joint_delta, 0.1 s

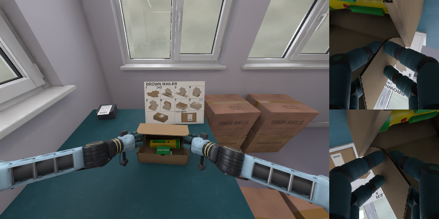R joints 60 57 -78 131 -159 46 170, 503 -62 124, 73 49 -48, -38 87 32, 3, tips 19 -7 130, 19 13 131, -19 13 132, -19 -7 131. L joints 59 77 -79 137 -161 37 174, 494 159 125, 78 -41 -48, 28 90 -32, 0, tips 19 6 129, 19 -9 131, -19 -8 132, -19 6 131. Torso joints 574. Base. Head 6 35. Camera 140 10 551, 81 8 -58, 10 -100 0

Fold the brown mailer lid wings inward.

R422589532529469343472533t500477500i500519499m500519498r500476499 L501499499498501496496501t500495498i500516491m500518490r500484492 B500500500 E501500
